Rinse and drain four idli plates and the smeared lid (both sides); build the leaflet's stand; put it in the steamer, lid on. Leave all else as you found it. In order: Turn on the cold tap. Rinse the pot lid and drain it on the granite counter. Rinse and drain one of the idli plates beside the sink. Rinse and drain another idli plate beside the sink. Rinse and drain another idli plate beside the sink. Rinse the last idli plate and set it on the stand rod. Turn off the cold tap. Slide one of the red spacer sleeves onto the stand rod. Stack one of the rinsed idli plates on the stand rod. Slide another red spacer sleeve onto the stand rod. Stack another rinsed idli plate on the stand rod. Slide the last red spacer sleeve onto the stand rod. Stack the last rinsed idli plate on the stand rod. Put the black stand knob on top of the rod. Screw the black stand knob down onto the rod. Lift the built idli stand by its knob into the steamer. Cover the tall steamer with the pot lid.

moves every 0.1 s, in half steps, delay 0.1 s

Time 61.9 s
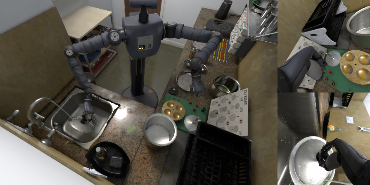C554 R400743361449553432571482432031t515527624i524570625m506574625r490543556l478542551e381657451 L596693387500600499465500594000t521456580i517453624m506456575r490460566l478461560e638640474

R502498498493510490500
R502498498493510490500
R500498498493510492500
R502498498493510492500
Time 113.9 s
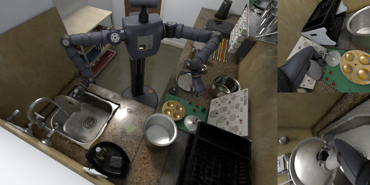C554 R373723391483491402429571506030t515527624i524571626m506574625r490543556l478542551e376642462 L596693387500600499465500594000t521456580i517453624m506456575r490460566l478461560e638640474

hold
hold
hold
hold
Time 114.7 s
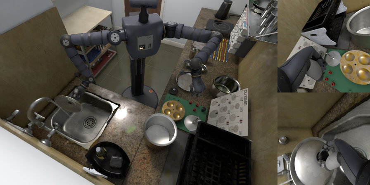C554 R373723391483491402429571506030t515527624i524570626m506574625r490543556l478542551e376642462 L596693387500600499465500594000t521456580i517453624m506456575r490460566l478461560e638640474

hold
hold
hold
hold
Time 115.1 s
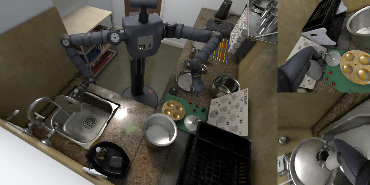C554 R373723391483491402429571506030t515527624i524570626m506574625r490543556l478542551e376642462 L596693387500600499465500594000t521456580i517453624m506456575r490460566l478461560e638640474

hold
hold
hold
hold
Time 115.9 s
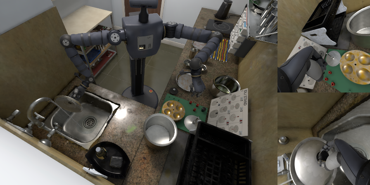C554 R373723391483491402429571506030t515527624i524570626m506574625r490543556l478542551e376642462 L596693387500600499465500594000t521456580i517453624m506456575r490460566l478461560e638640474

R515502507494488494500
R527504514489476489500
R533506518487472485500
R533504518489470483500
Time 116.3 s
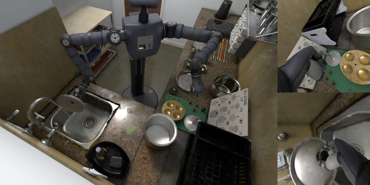C554 R378723394496485401435575491030t515527624i524570626m506574625r490543556l478542551e376642463 L596693387500600499465500594000t521456580i517453624m506456575r490460566l478461560e638640474

R531504516489470483500
R529504514489470483500
R529504512491470483500e498504506
R527502512493468482500
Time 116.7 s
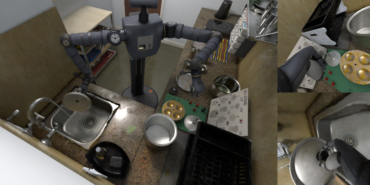C554 R385724397515477404449582473030t515527624i524570626m506574625r490543556l478542551e376641464 L596693387500600499465500594000t521456580i517453624m506456575r490460566l478461560e638640474

R525500510493468482500
R523500510495468482500
R521500509495468482500
R519500509497470482500
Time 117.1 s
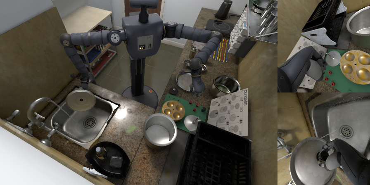C554 R391724399534470411469586459030t515527624i524570626m506574625r490543556l478542551e376641464 L596693387500600499465500594000t521456580i517453624m506456575r490460566l478461560e638640474

R519500509497470482500
R519500507497468482500
R516500505499468482500
R516500505501468482500
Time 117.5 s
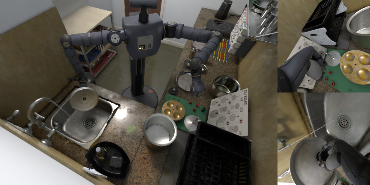C554 R395724401549463421491588453030t515527624i524570626m506574625r490543556l478542551e376643463 L596693387500600499465500594000t521456580i517453624m506456575r490460566l478461560e638640474

R516500505499468482500
R516498505499468482500
R516498503499468482500
R514498503499470484500
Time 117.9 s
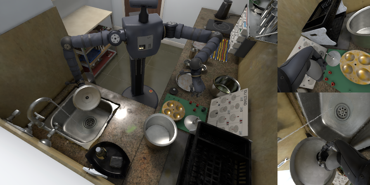C554 R399724402561456434514588454030t515527624i524570626m506574625r490543556l478542551e377647461 L596693387500600499465500594000t521456580i517453624m506456575r490460566l478461560e638640474

R508500503499482490500
R502500502500494496500
hold
hold
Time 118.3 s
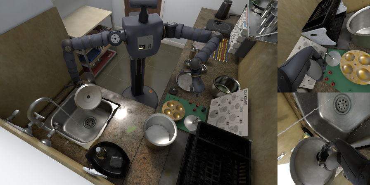C554 R400724403564453439522587455030t515527624i524570626m506574625r490543556l478542551e377649459 L596693387500600499465500594000t521456580i517453624m506456575r490460566l478461560e638640474

hold
hold
hold
hold
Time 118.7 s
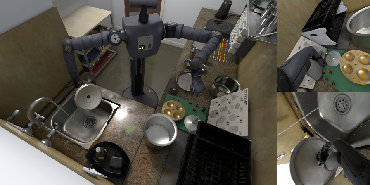C554 R400724403564453439522587455030t515527624i524570626m506574625r490543556l478542551e377649459 L596693387500600499465500594000t521456580i517453624m506456575r490460566l478461560e638640474

hold
hold
hold
hold
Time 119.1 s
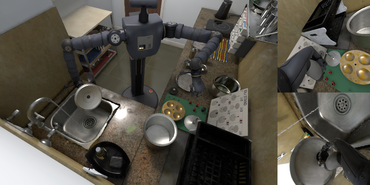C554 R400724403564453439521587455030t515527624i524570626m506574625r490543556l478542551e377649459 L596693387500600499465500594000t521456580i517453624m506456575r490460566l478461560e638640474

hold
hold
hold
hold
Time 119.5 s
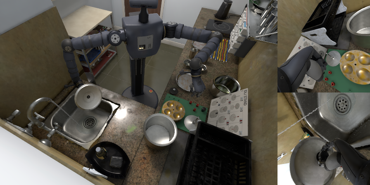C554 R400724403564453439521587455030t515527624i524570626m506574625r490543556l478542551e377649459 L596693387500600499465500594000t521456580i517453624m506456575r490460566l478461560e638640474

hold
hold
hold
hold
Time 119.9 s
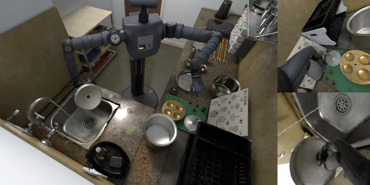C554 R400724403564453439521587455030t515527624i524570626m506574625r490543556l478542551e377649459 L596693387500600499465500594000t521456580i517453624m506456575r490460566l478461560e638640474

hold
hold
hold
R521496482502516496500
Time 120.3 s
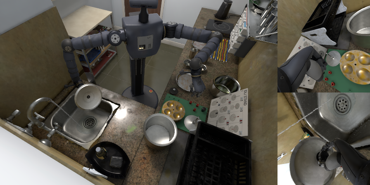C554 R400724403564453439521587455030t515527624i524570626m506574625r490543556l478542551e377649459 L596693387500600499465500594000t521456580i517453624m506456575r490460566l478461560e638640474

R541492463501532492500
R553490454501538490500
R551490454501536490500
R549490456503536490500
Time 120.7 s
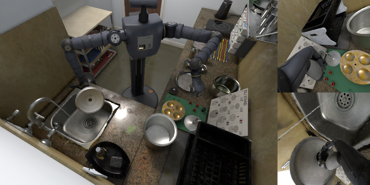C554 R409722394543450425515586451030t515527624i524570626m506574625r490543556l478542551e377649459 L596693387500600499465500594000t521456580i517453624m506456575r490460566l478461560e638640474

R545492459505536490500
R543492463509536487500
R542492465511536487500
R540492467511534485500
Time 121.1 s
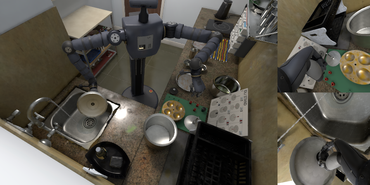C554 R417721385517452414510588453030t515527624i524570626m506574625r490543556l478542551e378652456 L596693387500600499465500594000t521456580i517453624m506456575r490460566l478461560e638640474

R536492469513532485500
R534492472515530485500
R530492474519530485500
R529492478521528482500
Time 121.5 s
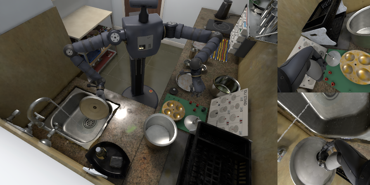C554 R423720378492462408510592461030t515527624i525570626m506574625r490543556l478542551e380657452 L596693387500600499465500594000t521456580i517453624m506456575r490460566l478461560e638640474

R529492482521528482500
R527490484523526480500
R527490484523524480500t502528490i497483495m500487496
R525490486525520480500
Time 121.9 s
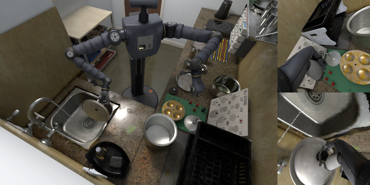C554 R428719374470480407517595474030t515527624i524570626m506574625r490543556l478542551e382659448 L596693387500600499465500594000t521456580i517453624m506456575r490460566l478461560e638640474

R525490490527518480500
R526488492527518478500
R528488494527516478500e508490477
R530486494529514478500e510490477
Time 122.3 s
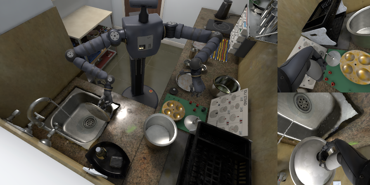C554 R434718373457504410529595490030t515527624i524571626m506574625r490543556l478542551e384659444 L596693387500600499465500594000t521456580i517453624m506456575r490460566l478461560e638640474

R532486496528512476500
R532488498528512476500
R534486498526510476500
R536486497526508474500
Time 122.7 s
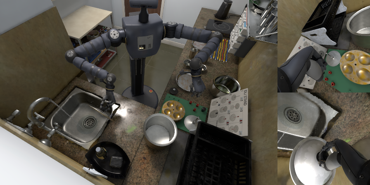C554 R440716372453530417546589507031t515527624i524571626m506574625r490543556l478542551e386658440 L596693387500600499465500594000t521456580i517453624m506456575r490460566l478461560e638640474

R538488497528508474500
R542488499528508474500
R546490501528506474500
R546492501528506474500
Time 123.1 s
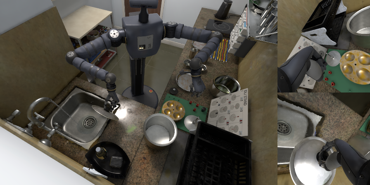C554 R450714372457556429562575521031t515527624i524571626m506574625r490543556l478542551e389657435 L596693387500600499465500594000t521456580i517453624m506456575r490460566l478461560e638640474

R548492503528506474500
R552494504528504474500
R556498504526504474500
R559502506528504474500
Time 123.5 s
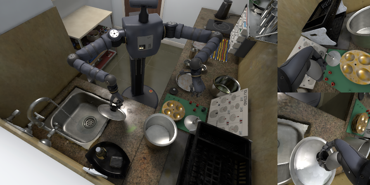C554 R461714373468576444576556533031t515527624i524571626m506574625r490543556l478542551e393659430 L596693387500600499465500594000t521456580i517453624m506456575r490460566l478461560e638640474

R559506508530504476500
R563512510530502478500
R565516511530502478500e536516467
R567520513531500480500
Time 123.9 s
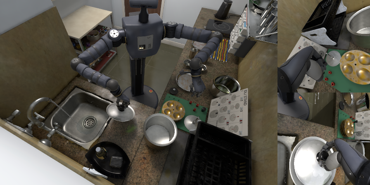C554 R475718376481592464585533541031t515527624i524570626m506574625r490543556l478542551e400662423 L596693387500600499465500594000t521456580i517453624m506456575r490460566l478461560e638640474

R569524515533498482500
R571532517535496481500
R569536517533494484500
R561542518529494486500
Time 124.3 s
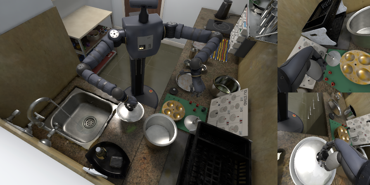C554 R491724380494599488586511549031t515527624i524570626m506574625r490543556l478542551e411670417 L596693387500600499465500594000t521456580i517453624m506456575r490460566l478461560e638640474

R549546515521496488500
R531556510514498493500
R514560505506498498500
R504552502e512516501
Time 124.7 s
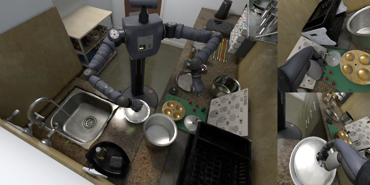C554 R498736383500600500586500552031t515527624i524570626m506574625r490543556l478542551e418677415 L596693387500600499465500594000t521456580i517453624m506456575r490460566l478461560e638640474

R500538502
R500526500
R498520500
hold
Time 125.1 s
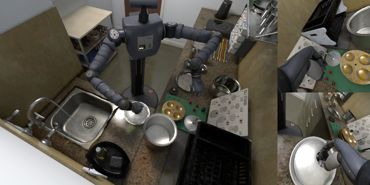C554 R498743383500600500585500552031t515527624i524570626m506574625r490543556l478542551e420679415 L596693387500600499465500594000t521456580i517453624m506456575r490460566l478461560e638640474

hold
R500500500
hold
hold
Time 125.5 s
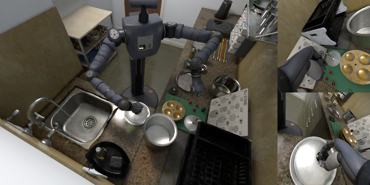C554 R498743383500600500585500552031t515527624i524570625m506574625r490543556l478542551e420679415 L596693387500600499465500594000t521456580i517453624m506456575r490460566l478461560e638640474

Rt503526492i498485496m500488497
Rt502516496i499495500m500492498r500499502
Rt501495502i500512503m499505501r500494518l502495507
Rt500475502i501528501m499519501r498510552l503496532
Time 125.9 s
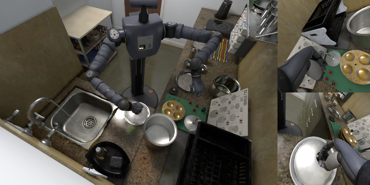C554 R498743383500600500585500552033t515526625i524573627m506575626r490540560l479540553e420679415 L596693387500600499465500594000t521456580i517453624m506456575r490460566l478461560e638640474

R500502502t499467499i498526499m499527500r495549563l499520554
Rt500471498i497522496m498523500r496567545l491560546
Rt501481497i497512497m499515499r499557516l490566520
Rt501491498m499507499r502525499l495541498
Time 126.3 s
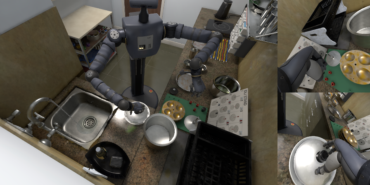C554 R498744383500600500585500552096t515492624i522604625m504603626r486598623l473588609e420680415 L596693387500600499465500594000t521456580i517453624m506456575r490460566l478461560e638640474

Rr501509498l500513495
Rl500506496
Rr500502500l500506497
Rl499505497
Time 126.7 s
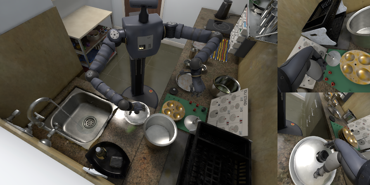C554 R498744383500600500585500552096t515488623i521604625m504606625r487607621l472601604e420680415 L596693387500600499465500594000t521456580i517453624m506456575r490460566l478461560e638640474

hold
Rl500502499
hold
hold
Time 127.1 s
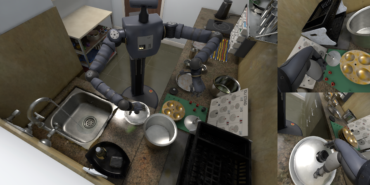C554 R498744383500600500585500552096t515488623i521604625m504606625r487607622l472603603e420680415 L596693387500600499465500594000t521456580i517453624m506456575r490460566l478461560e638640474

hold
hold
hold
hold
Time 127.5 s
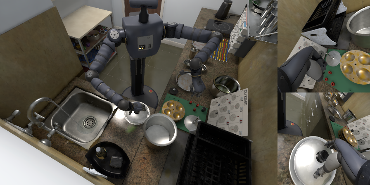C554 R498743383500600499585500552096t515488623i521604625m504606625r487607622l472604602e420680415 L596693387500600499465500594000t521456580i517453624m506456575r490460566l478461560e638640474

hold
hold
hold
hold
